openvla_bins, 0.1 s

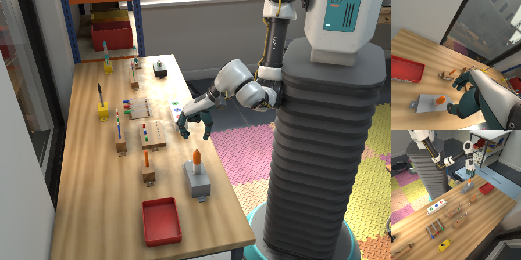R 2 14 1046, 2 82 57, -97 -12 20, 42, tips 15 19 125, 24 76 125, 6 76 125, -10 40 66, -21 39 60. Base. Camera 804, -1 -82 -57

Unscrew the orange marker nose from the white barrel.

129 135 132 128 139 137 102 128 132 127 128 127 127 128 127 128 128 128 128 128 128 128 128 128 128
